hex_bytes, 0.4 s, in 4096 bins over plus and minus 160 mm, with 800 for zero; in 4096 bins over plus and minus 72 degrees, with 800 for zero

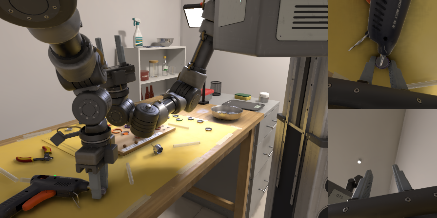R -150 2 667, -9 -99 -11, -84 13 -52, 43. L -154 342 495, 0 100 0, 17 0 98, 29. Base. Camera 357, 0 28 96, 100 0 0

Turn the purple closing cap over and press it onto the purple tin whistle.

7FC7FC7FE7FF8017F19B47438365317EF7F67B9C50800800800
